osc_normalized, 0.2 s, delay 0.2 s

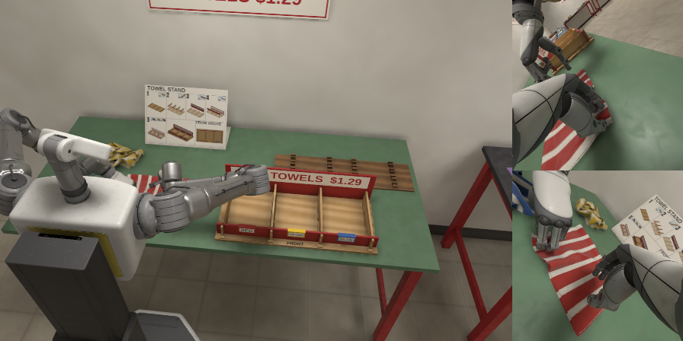R 525 -56 69, 1 0 -100, 85 52 1, 39, tips 14 23 134, 25 78 135, 7 78 135, -11 43 71. L 487 114 17, -1 -2 -100, 10 99 -2, 23, tips 15 -30 134, 26 -68 135, 7 -70 135, -11 -44 71. Base. Camera -633 -550 1363, 71 6 -70, 10 -99 1

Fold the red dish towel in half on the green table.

[-0.017, -0.021, -0.004, 0.010, -0.008, -0.037, 0.23, 0.000, 0.000, 0.000, 0.000, 0.000, 0.000, 0.000, 0.000, 0.000, 0.000, 0.000, 0.000, 0.000, 0.000, 0.000, 0.000, 0.000, 0.000, 0.58, 0.000, 0.000, 0.000, 0.000, 0.000, 0.000, 0.000, 0.000, 0.000, 0.000, 0.000, 0.000, 0.000, 0.000, 0.000]
